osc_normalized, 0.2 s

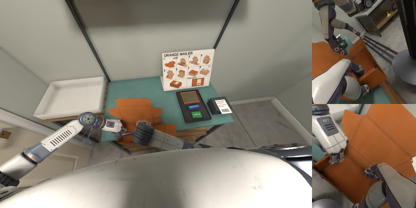R 310 44 962, -18 5 -98, 98 0 -18, 83, tips 15 -2 124, 21 96 125, 4 96 125, -13 97 122, -27 95 107. L 354 187 901, 0 -7 -100, 17 98 -7, 5, tips 16 -38 123, 23 -58 124, 5 -59 124, -10 -43 56, -22 -42 51. Base. Head -9 57. Camera 117 -11 1568, 53 -8 -84, -15 -99 0

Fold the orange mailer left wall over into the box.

[0.000, 0.000, 0.000, 0.000, 0.000, 0.000, -0.75, 0.000, 0.000, 0.000, 0.000, 0.000, 0.000, 0.000, 0.000, 0.000, 0.000, 0.000, 0.000, 0.000, 0.000, 0.000, -0.001, -0.003, -0.039, 0.060, -0.009, -0.031, 1.00, -0.002, 0.007, 0.002, 0.000, 0.000, 0.000, 0.001, -0.006, 0.002, 0.000, 0.000, 0.000, 0.000, 0.000, 0.000, 0.000, 0.000, 0.000, 0.000, 0.000]
